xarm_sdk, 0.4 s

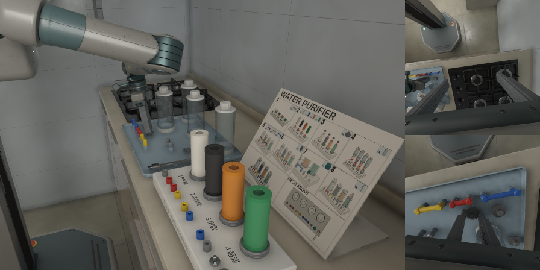R 482 15 34, 13 -5 -99, 35 94 0, 32. L 381 416 452, 0 0 -100, 0 100 0, 128. Base. Camera 239 -1180 532, 34 85 -40, 93 -38 -1
right.set_servo_cartesian([482.1, 14.7, 34.2, -179.9, 8.3, 159.7])
right.set_gripper_position(211)
left.set_servo_cartesian([381.1, 415.6, 451.6, -180.0, -0.1, -179.9])
left.set_gripper_position(850)
base.move(0.0, 0.0, 0.0)

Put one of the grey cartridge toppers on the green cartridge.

right.set_servo_cartesian([481.3, 14.2, 33.8, -179.9, 8.2, 159.7])
right.set_gripper_position(0)
left.set_servo_cartesian([381.1, 415.3, 451.6, -180.0, 0.0, -179.9])
base.move(0.1, 0.1, 0.0)
